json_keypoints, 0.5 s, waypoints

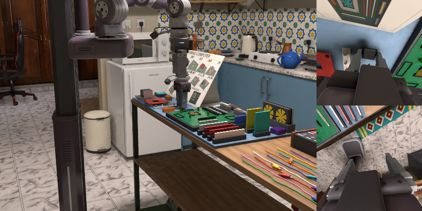R 291 -379 296, 0 0 -100, 0 -100 0, 94. L 410 194 35, 0 0 -100, 26 -96 0, 44. Base. Camera 39 -1748 512, 12 96 -24, 99 -13 -1
{"right": {"points": [291.3, -379.0, 415.7, 291.1, -321.8, 295.8, 291.1, -435.8, 295.6]}, "left": {"points": [409.3, 193.8, 155.0, 418.3, 162.7, 35.0, 401.4, 224.6, 34.9]}, "base": [0.0, 0.0, 0.000]}

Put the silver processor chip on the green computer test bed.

{"right": {"points": [291.2, -379.0, 415.7, 291.1, -321.8, 295.7, 291.1, -435.8, 295.6]}, "left": {"points": [410.0, 194.0, 155.2, 416.3, 173.4, 35.3, 405.0, 214.6, 35.2]}, "base": [-0.1, 0.1, 0.000]}
